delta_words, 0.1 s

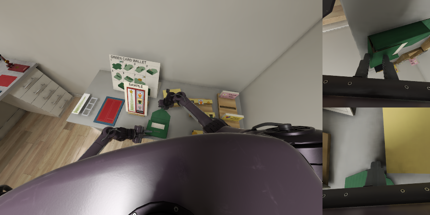R 11 804 427, -26 95 17, 96 24 11, 0. L -84 783 196, 76 63 17, 16 -43 89, 26. Base. Camera 822, 0 88 47, 100 0 0

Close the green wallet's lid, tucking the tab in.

R left 3 down 1 near 9 tipnear 3 tipright 4 L down 6 away 1 tipnear 1 tipleft 1 close 1 B500500500
